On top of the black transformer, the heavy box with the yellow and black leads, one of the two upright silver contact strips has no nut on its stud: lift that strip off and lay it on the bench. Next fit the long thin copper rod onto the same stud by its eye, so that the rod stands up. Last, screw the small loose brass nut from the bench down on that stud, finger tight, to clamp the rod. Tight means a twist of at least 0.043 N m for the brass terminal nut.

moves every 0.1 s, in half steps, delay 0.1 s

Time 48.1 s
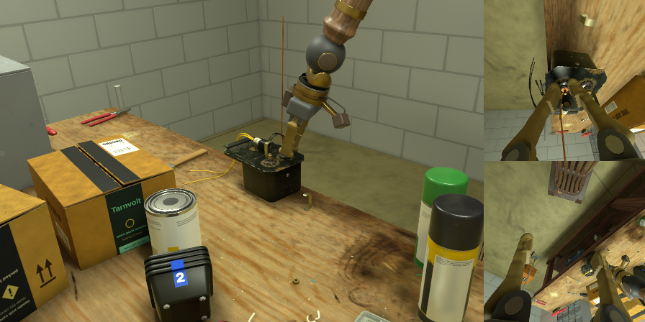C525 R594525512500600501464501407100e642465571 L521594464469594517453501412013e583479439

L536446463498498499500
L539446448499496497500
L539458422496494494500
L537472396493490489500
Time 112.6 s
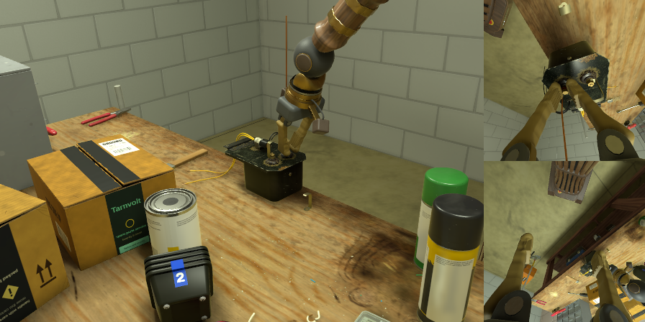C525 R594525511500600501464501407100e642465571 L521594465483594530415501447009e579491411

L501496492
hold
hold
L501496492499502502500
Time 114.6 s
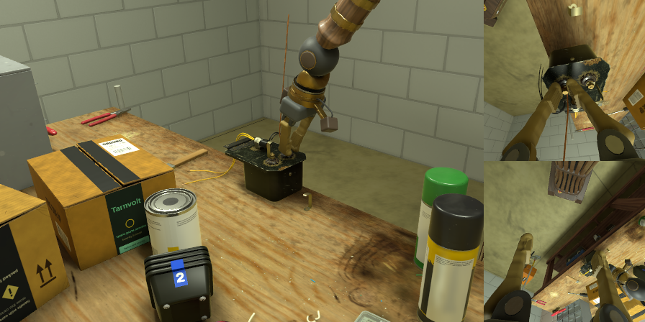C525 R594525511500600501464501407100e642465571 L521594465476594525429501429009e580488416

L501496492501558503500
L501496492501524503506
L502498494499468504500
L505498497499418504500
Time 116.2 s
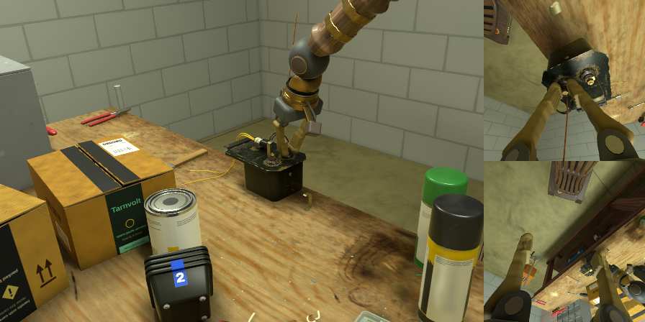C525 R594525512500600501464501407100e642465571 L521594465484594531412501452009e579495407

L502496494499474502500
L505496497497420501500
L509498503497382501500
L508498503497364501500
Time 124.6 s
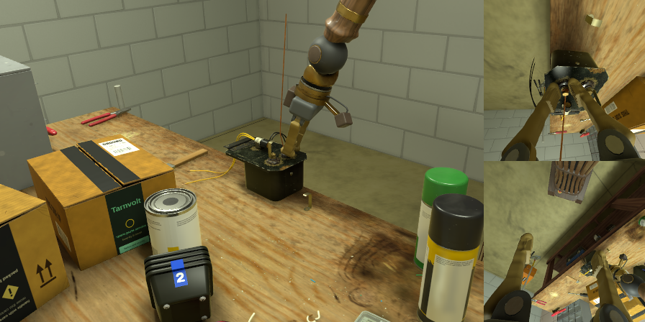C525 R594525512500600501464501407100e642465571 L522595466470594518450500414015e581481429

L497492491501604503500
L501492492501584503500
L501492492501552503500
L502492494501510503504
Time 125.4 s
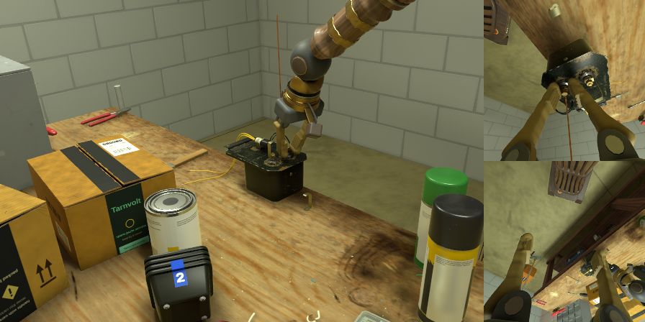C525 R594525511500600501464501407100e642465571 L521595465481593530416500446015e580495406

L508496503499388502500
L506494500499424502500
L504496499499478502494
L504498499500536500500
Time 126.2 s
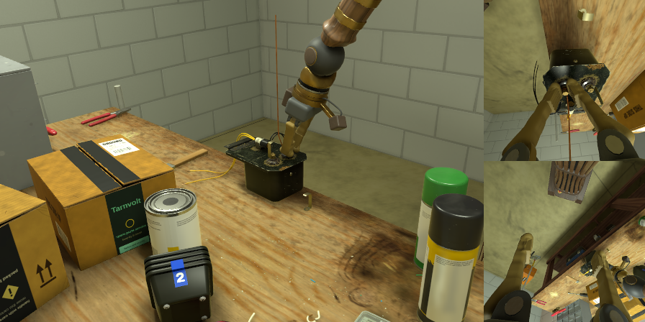C525 R594525511500600501464501407100e642465571 L522595465473594523436500423010e580486418

L503496492501580503500
L502496494501548503500
hold
hold
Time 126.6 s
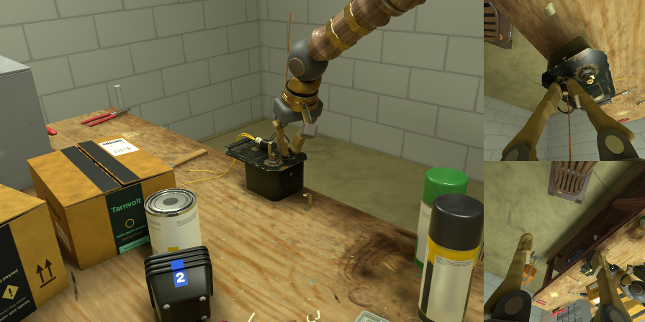C525 R594525512500600501464501407100e642465571 L521594465487593533407500463010e580500402

hold
L504496495500500500500
hold
hold
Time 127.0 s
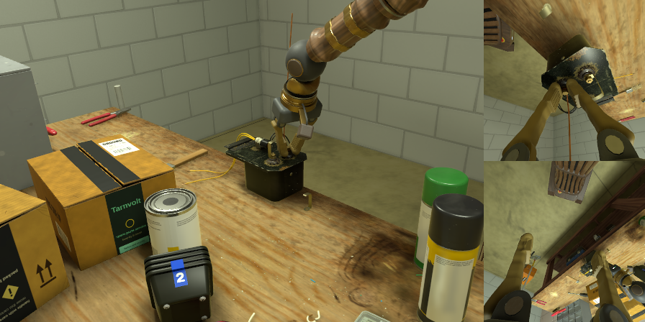C525 R594525512500600501464501407100e642465571 L521594465488593534406500466010e580501402

hold
L503498497497460501505
L506498500497420501500
L508498503497388501500
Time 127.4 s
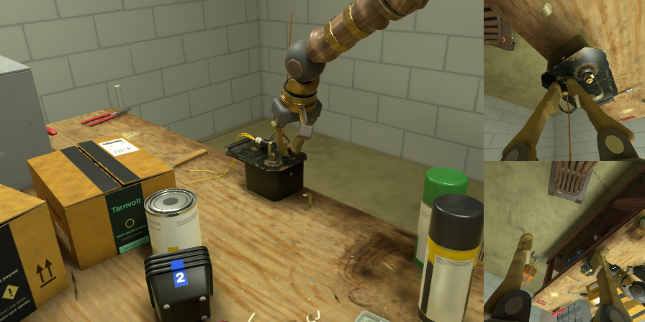C525 R594525512500600501464501407100e642465571 L521595465487593534407501463012e580501402

L511498506499378502500
L508496503499382502500
L506494500499414502500
L504494499499456502494
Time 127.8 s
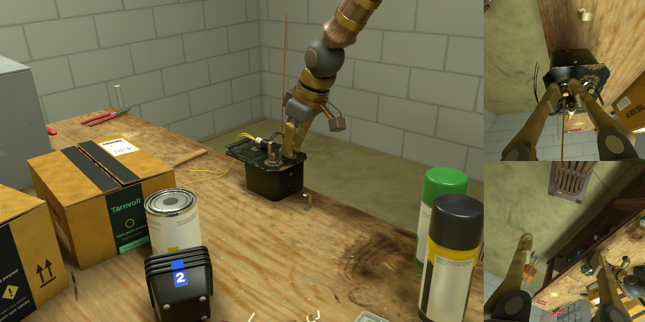C525 R594525512500600501464501407100e642465571 L522595465472594521441500420015e580483425

L506498500500516500500
L507502498500564500500
L503500497500598500497
L502500494499614502500
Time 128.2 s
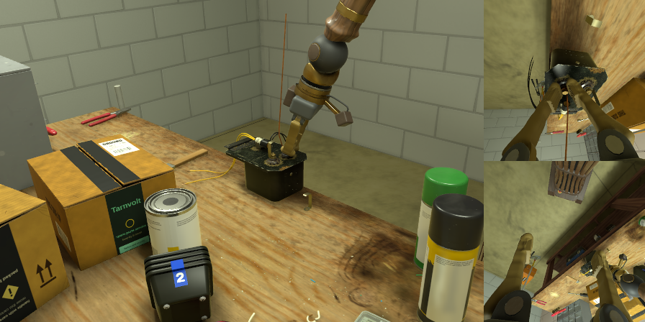C525 R594525512500600501464501407100e642465571 L522594466469594517453500412010e581481429

L500496494499608502500
L501496492501592503500
L501496492501562503500
L502496494501528503505
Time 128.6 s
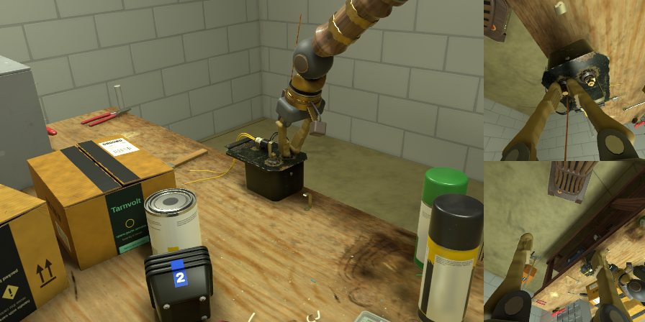C525 R594525512500600501464501407100e642465571 L521594465484594531412500453010e579497405

L502496494499476502500
L505498497499430502500e488468561
L509498503500396500500
L511498506500382500500
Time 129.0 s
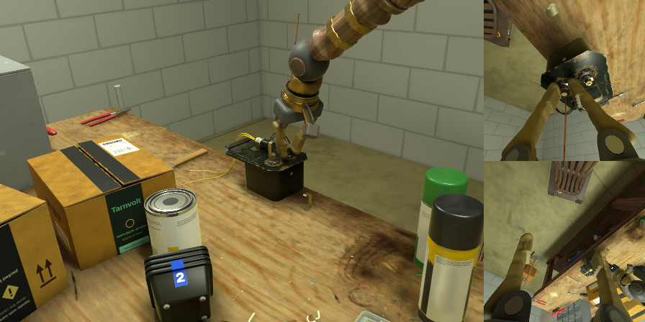C525 R594525511500600501464501407100e642465571 L521595465485593532410500457015e580497405

L509498503500380500500
L506496500499410502500
L504496499499450502494
L504498499499510502500
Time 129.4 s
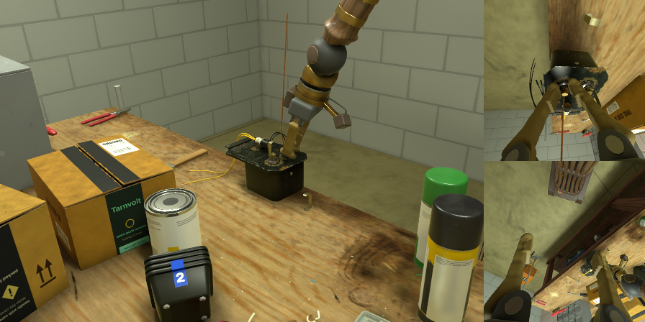C525 R594525512500600501464501407100e642465571 L522595465469594517453501412015e581481430

L505500497500560500500
L504500495499596502500
L502498494499612502500
L501498492499608502497
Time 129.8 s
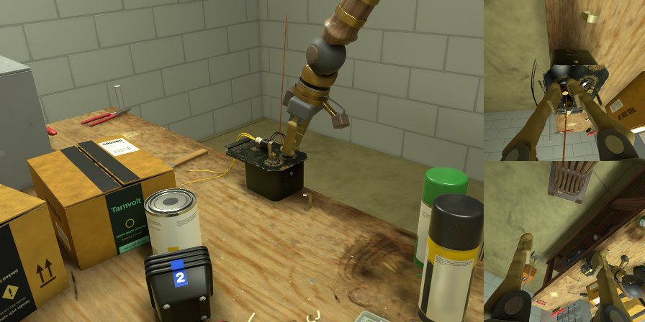C525 R594525512500600501464501407100e642465571 L522594466472594521442501418010e580485421

L501498492501596503500
L501498492501566503500
hold
hold
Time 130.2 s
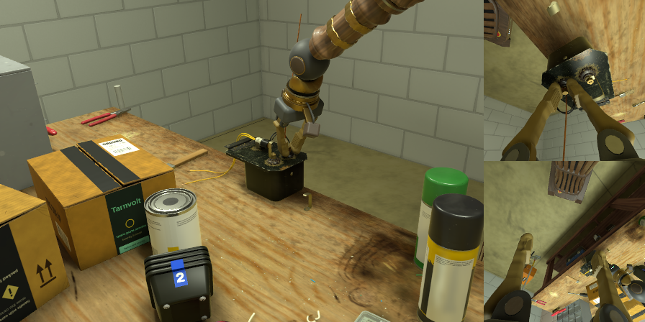C525 R594525512500600501464501407100e642465571 L521594465486593533408501460010e580500403

hold
hold
hold
L502496494500462500505
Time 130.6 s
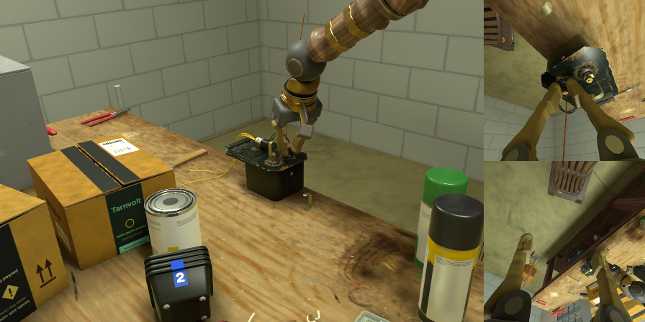C525 R594525512500600501464501407100e642465571 L521594465488593534406500466010e580501402

L504496495498424499500e488466559
L508496501498394499500
L511496506497384501500e493414660
L509498503499382502500e501422699
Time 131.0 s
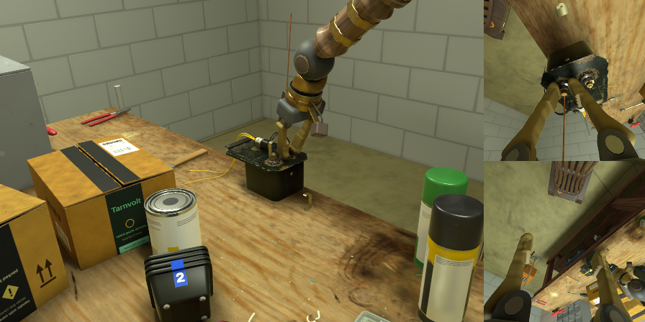C525 R594525511500600501464501407100e642465571 L521595465478594528421500438015e580494407

L504496499499408502500e505456668
L504496499499448502493
L504498499499506502500
L507500498500556500500
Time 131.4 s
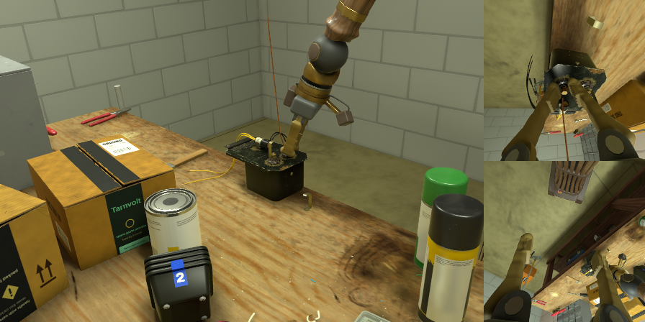C525 R594525512500600501464501407100e642465571 L522594466467593513464500407013e582480434

L504500495500594500500
L503498492500612500500
L501498492499610502497
L501498492501598503500
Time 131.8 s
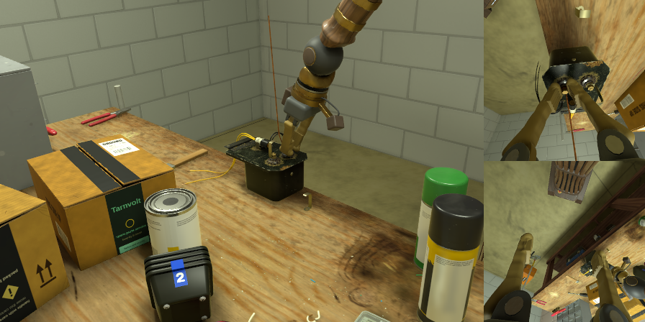C525 R594525511500600501464501407100e642465571 L522594466475594524431500427010e580488415

L501496490501568503500
L501496492501536503505
L503498492499484502500
L504498495499436502500
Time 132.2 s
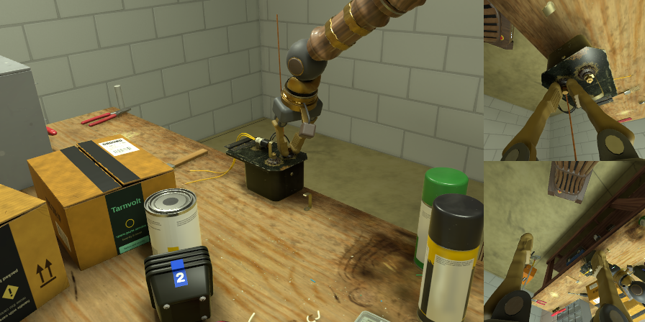C525 R594525512500600501464501407100e642465571 L521594466488593534407501464010e580501402

L508498503499402502500e488438597
L509496505499384502500
L509498503500380500500
L506496500500402500500
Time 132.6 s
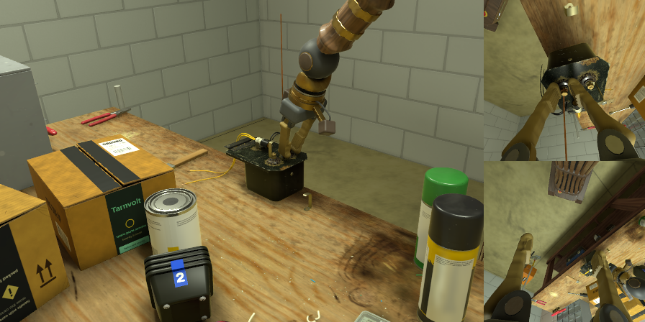C525 R594525512500600501464501407100e642465571 L522595465475593525430500429015e580489413

L506496500499440502494
L506498500499498502500
L505500497497550501494
L501500496500590500500
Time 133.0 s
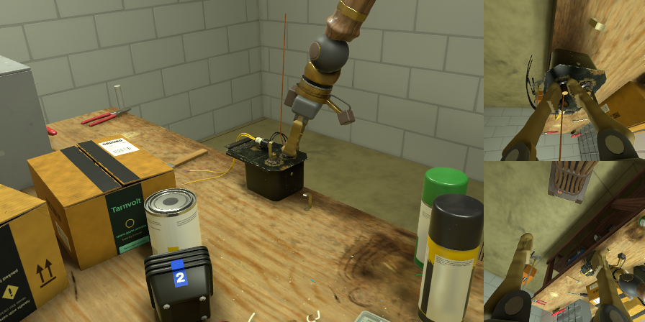C525 R594525512500600501464501407100e642465571 L522594466467593513465500406011e582480434

L500498494500612500500
L498498493501612503500
L498498493501600503500
L498496493501572503500
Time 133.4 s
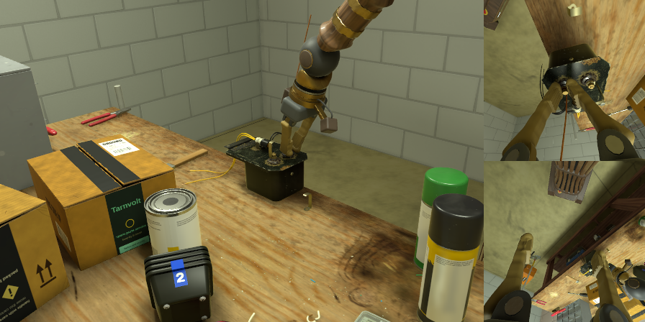C525 R594525511500600501464501407100e642465571 L522594466477594526427500432009e580493408

L500496494501540503506
L500498494501490503500
L505498497499440502500
L508498501499404502500e487442589
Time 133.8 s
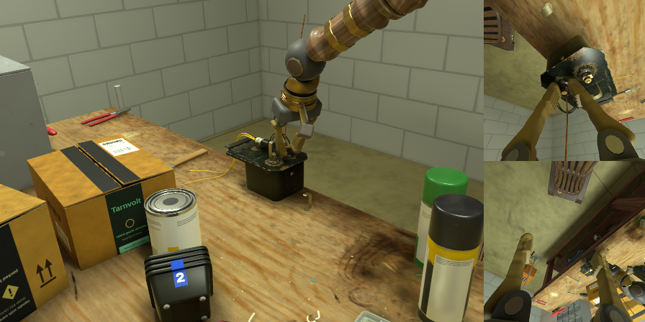C525 R594525512500600501464501407100e642465571 L521594465488593533407501464015e580501402

L509498505497388501500e489420644
L509498503500382500500e498422689
L506496500499400502500e505448681
L505494497499434502500
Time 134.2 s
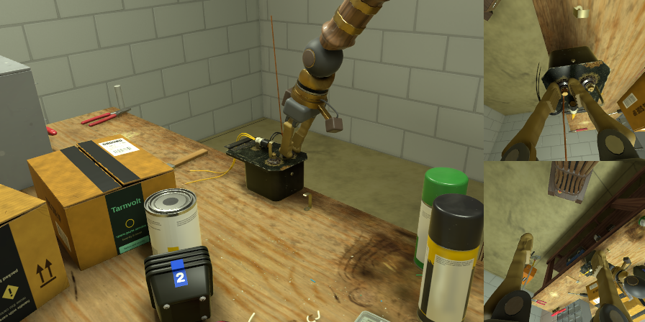C525 R594525512500600501464501407100e642465571 L522595466472594521441501419015e580485420

L505496497499488502494
L505500497500542500500
L503500497500584500500
L498498493499608502500
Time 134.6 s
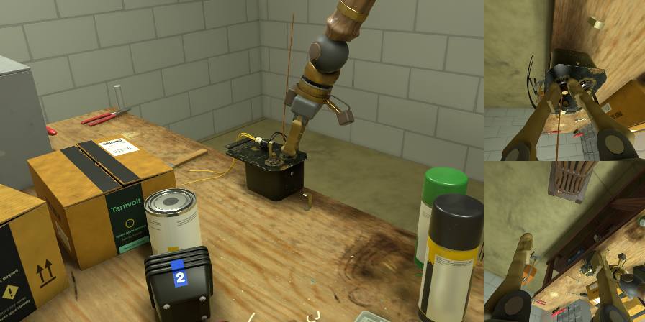C525 R594525512500600501464501407100e642465571 L522594466468594515458500409010e581480431

L498498493501612503497
L498498493501602503500
L498498493501578503500
hold
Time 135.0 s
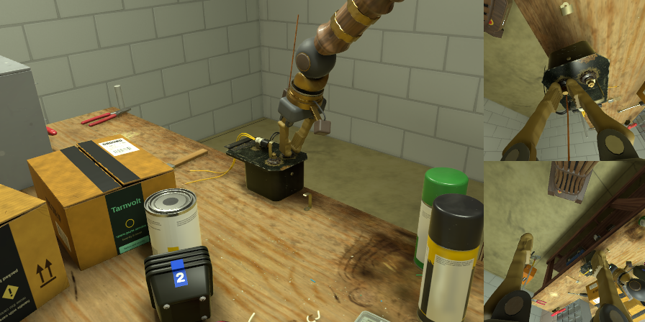C525 R594525511500600501464501407100e642465571 L522594465480594529419501442009e580496406

L500496494501500504506
L501498496499450504500
L506498500499412502500
L509498503497390501500
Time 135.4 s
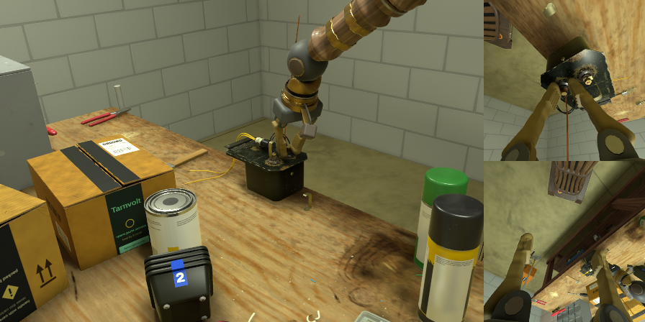C525 R594525512500600501464501407100e642465571 L521594465486593533408500460015e580499403

L509498503500380500500e496424676
L506496500500392500500e501450671
L504496499499428502500
L506498500499480502494
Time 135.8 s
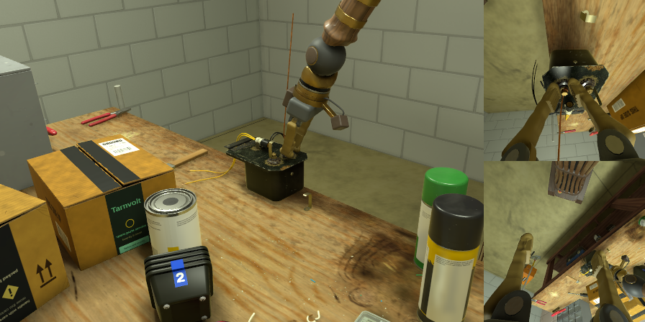C525 R594525512500600501464501407100e642465571 L522595466469594517452501412015e581482427

L505500497499536502500
L505500497500580500500
L501498492500606500497
L501498492499612502500
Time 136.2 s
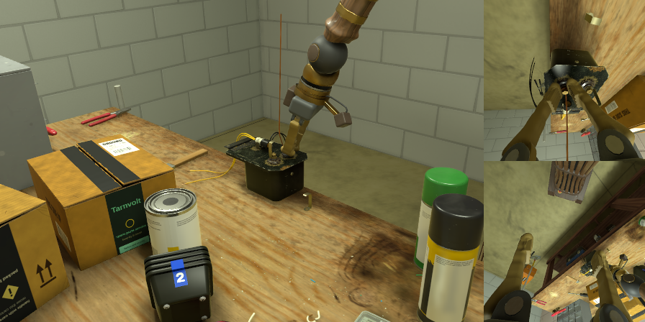C525 R594525512500600501464501407100e642465571 L522594466468593516454500411011e580482425

L499496491501604503500
L499496491501582503500
L501496492501550503500
hold
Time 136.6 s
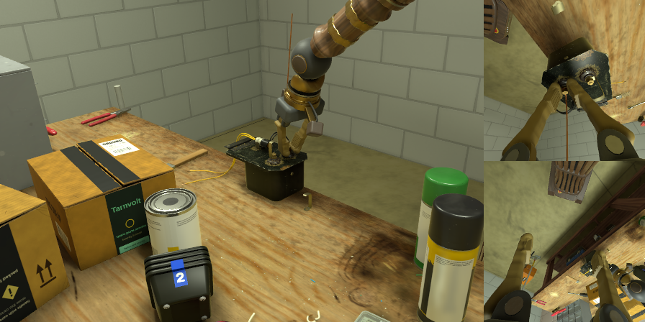C525 R594525512500600501464501407100e642465571 L522594466485594532410501456010e579499404

hold
hold
hold
L503496492499462502505e489498532
